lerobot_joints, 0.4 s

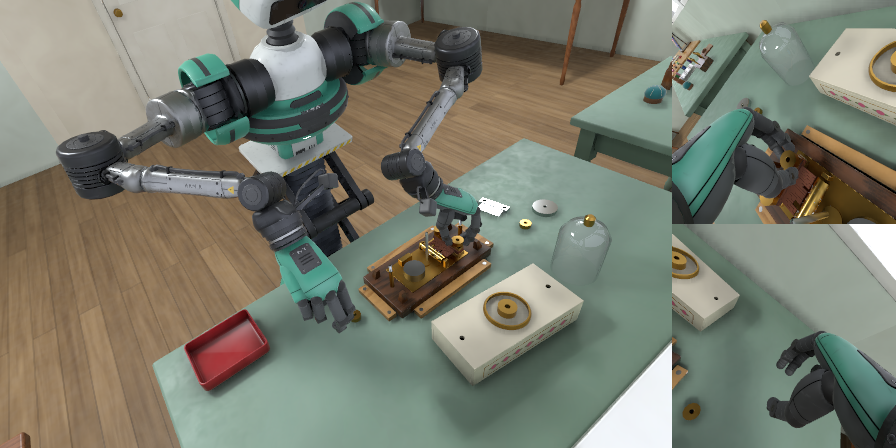R joints 113 64 -105 105 68 -59 49, 577 -270 149, 0 -1 -100, 100 0 0, 38, tips 15 20 124, 23 74 125, 6 73 125, -10 40 66, -21 39 59. L joints 100 15 -104 85 65 -101 132, 545 59 67, 0 -1 -100, -49 -87 1, 16, tips 14 -29 124, 23 -61 126, 7 -59 125, -10 -42 56, -22 -41 51. Torso joints 221. Base. Camera 966 -426 674, -68 35 -64, 56 81 -16
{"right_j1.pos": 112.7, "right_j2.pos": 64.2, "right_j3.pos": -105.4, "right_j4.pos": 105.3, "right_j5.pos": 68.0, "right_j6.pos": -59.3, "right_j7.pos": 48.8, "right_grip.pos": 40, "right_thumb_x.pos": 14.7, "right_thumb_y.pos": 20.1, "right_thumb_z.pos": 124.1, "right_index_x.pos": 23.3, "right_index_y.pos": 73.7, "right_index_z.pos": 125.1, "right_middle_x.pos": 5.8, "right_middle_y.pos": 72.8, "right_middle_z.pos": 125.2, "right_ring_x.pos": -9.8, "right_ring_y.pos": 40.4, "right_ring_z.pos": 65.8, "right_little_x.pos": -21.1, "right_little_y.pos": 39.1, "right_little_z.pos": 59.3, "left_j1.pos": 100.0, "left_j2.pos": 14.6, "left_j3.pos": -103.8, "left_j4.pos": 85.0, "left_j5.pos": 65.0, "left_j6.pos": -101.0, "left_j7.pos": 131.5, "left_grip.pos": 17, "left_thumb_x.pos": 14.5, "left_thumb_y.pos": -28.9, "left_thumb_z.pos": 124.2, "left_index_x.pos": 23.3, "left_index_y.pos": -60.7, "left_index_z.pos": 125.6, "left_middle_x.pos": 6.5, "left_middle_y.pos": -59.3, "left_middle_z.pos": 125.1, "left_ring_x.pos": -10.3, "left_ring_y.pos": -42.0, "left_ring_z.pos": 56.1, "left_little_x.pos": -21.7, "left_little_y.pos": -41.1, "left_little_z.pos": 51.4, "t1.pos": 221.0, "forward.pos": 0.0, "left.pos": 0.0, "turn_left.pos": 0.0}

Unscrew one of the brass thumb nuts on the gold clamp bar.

{"right_j1.pos": 113.0, "right_j2.pos": 64.3, "right_j3.pos": -105.2, "right_j4.pos": 105.5, "right_j5.pos": 68.1, "right_j6.pos": -59.6, "right_j7.pos": 48.7, "right_grip.pos": 40, "right_thumb_x.pos": 14.8, "right_thumb_y.pos": 20.2, "right_thumb_z.pos": 124.2, "right_index_x.pos": 23.2, "right_index_y.pos": 74.0, "right_index_z.pos": 125.1, "right_middle_x.pos": 5.8, "right_middle_y.pos": 72.8, "right_middle_z.pos": 125.2, "right_ring_x.pos": -9.8, "right_ring_y.pos": 40.4, "right_ring_z.pos": 65.7, "right_little_x.pos": -20.8, "right_little_y.pos": 39.2, "right_little_z.pos": 59.3, "left_j1.pos": 98.1, "left_j2.pos": 4.4, "left_j3.pos": -102.2, "left_j4.pos": 63.6, "left_j5.pos": 79.1, "left_j6.pos": -111.9, "left_j7.pos": 153.8, "left_grip.pos": 1, "left_thumb_x.pos": 16.9, "left_thumb_y.pos": -44.1, "left_thumb_z.pos": 120.0, "left_index_x.pos": 21.8, "left_index_y.pos": -52.0, "left_index_z.pos": 122.2, "left_middle_x.pos": 6.1, "left_middle_y.pos": -51.8, "left_middle_z.pos": 121.8, "left_ring_x.pos": -10.5, "left_ring_y.pos": -42.2, "left_ring_z.pos": 55.6, "left_little_x.pos": -21.7, "left_little_y.pos": -42.1, "left_little_z.pos": 50.4, "t1.pos": 219.3, "forward.pos": 0.1, "left.pos": -0.1, "turn_left.pos": 0.0}
